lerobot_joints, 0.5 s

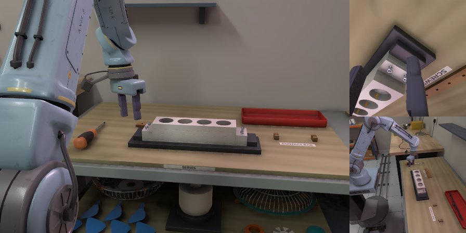R joints 2 31 9 99 -28 64 35, 562 26 100, -6 -8 -100, 63 77 -10, 50. Torso joints 431. Base. Camera -241 -236 367, 94 15 -32, 16 -99 -1
{"j1.pos": 1.6, "j2.pos": 31.4, "j3.pos": 8.8, "j4.pos": 98.9, "j5.pos": -28.0, "j6.pos": 63.9, "j7.pos": 34.9, "grip.pos": 69, "t1.pos": 431.2, "forward.pos": 0.0, "left.pos": 0.0, "turn_left.pos": 0.0}

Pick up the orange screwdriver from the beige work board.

{"j1.pos": -10.4, "j2.pos": 32.4, "j3.pos": 14.9, "j4.pos": 103.0, "j5.pos": -38.3, "j6.pos": 60.7, "j7.pos": 23.5, "grip.pos": 69, "t1.pos": 431.1, "forward.pos": 0.0, "left.pos": -0.1, "turn_left.pos": 0.0}
